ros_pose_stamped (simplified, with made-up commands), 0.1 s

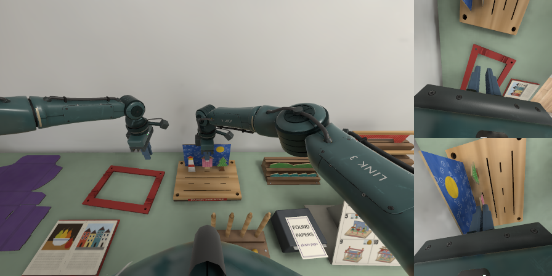R 567 1 124, 0 0 -100, -100 -2 0, 2. L 531 228 178, 1 0 -100, -100 1 0, 13. Base. Head 0 41. Camera 113 0 631, 75 0 -66, 0 -100 0
right_pose: {position: {x: 0.5667, y: 0.0008, z: 0.1238}, orientation: {x: 0.714, y: -0.700, z: 0.001, w: 0.001}}
right_gripper: {position: 0.0023}
left_pose: {position: {x: 0.5309, y: 0.2280, z: 0.1781}, orientation: {x: -0.704, y: 0.710, z: -0.001, w: 0.003}}
left_gripper: {position: 0.0134}
base: {forward: 0.0000, left: 0.0000, turn_left: 0.000}
head: {pan: 0.001, tilt: 0.722}

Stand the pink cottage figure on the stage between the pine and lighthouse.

right_pose: {position: {x: 0.5667, y: 0.0008, z: 0.1198}, orientation: {x: 0.714, y: -0.701, z: 0.001, w: 0.001}}
right_gripper: {position: 0.0002}
base: {forward: 0.0000, left: -0.0001, turn_left: 0.000}
